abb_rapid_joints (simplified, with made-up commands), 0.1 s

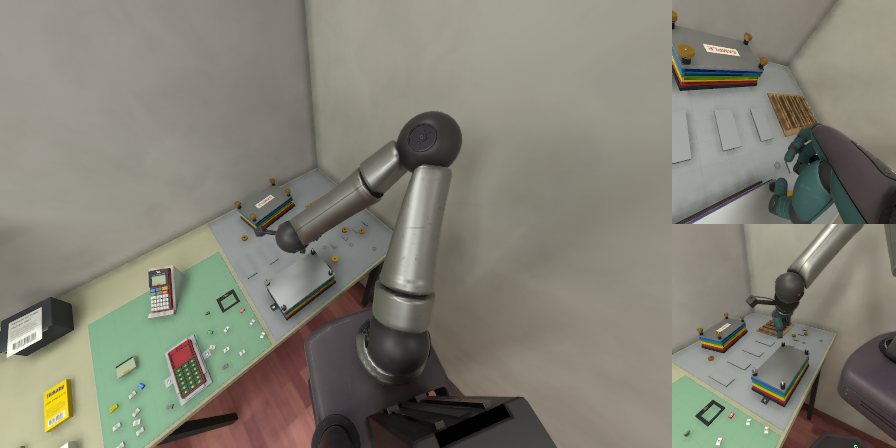R joints 25 45 64 127 81 -65 -52, 441 113 979, -1 0 -100, 90 -44 -1, 12, tips 17 28 106, 17 66 108, 7 43 74, -10 40 66, -22 39 60. Torso joints 759. Base. Camera 14 133 1637, 58 -17 -80, -28 -96 0
MoveAbsJ [25.4,44.8,64.4,127.3,81.5,-64.9,-52.2], v10, fine, tool0;
g_MoveTo 12.3;
Set_thumb [17.1,27.6,106.5];
Set_index [17.3,66.4,108.0];
Set_middle [6.6,43.3,73.9];
Set_ring [-9.8,39.9,66.0];
Set_little [-21.6,38.7,59.7];
Set_torso [759.4];
Set_base [0.0,0.0,0.0];

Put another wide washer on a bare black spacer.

MoveAbsJ [32.1,47.6,59.0,125.8,73.5,-60.1,-54.4], v400, fine, tool0;
g_MoveTo 12.9;
Set_thumb [17.0,27.6,106.4];
Set_index [17.8,65.9,108.1];
Set_middle [6.6,43.3,73.5];
Set_ring [-9.9,40.4,65.5];
Set_little [-21.4,38.7,59.7];
